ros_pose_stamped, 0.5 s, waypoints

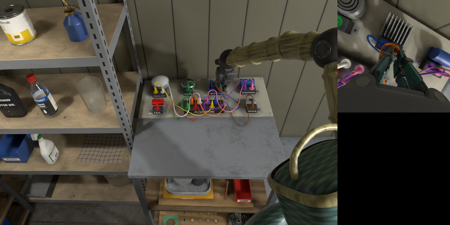R 919 -88 899, 31 0 -95, -5 -100 -1, 11. Base. Camera -71 274 1845, 68 -5 -73, -17 -98 -9
pose: {position: {x: 0.9194, y: -0.0879, z: 0.8988}, orientation: {x: -0.988, y: 0.024, z: -0.156, w: 0.004}}
gripper: {position: 0.0107}
base: {forward: 0.0000, left: 0.0000, turn_left: 0.000}

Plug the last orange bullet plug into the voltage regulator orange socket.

pose: {position: {x: 0.9197, y: -0.0878, z: 0.8862}, orientation: {x: -0.987, y: 0.024, z: -0.156, w: 0.004}}
gripper: {position: 0.0000}
base: {forward: -0.0001, left: 0.0000, turn_left: 0.000}
